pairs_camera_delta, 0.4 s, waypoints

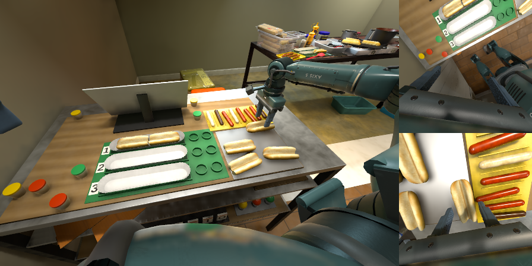R 263 -58 647, 0 73 69, -24 -67 70, 58. L -258 -34 182, 1 71 70, 87 33 -36, 110. Base. Head -24 44. Camera 476, 0 -72 -70

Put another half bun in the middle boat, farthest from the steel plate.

R: position x=-3 y=+11 z=+7 | L: position x=+0 y=+0 z=+0 | base forward=+0 left=+0 turn_left=+0.0
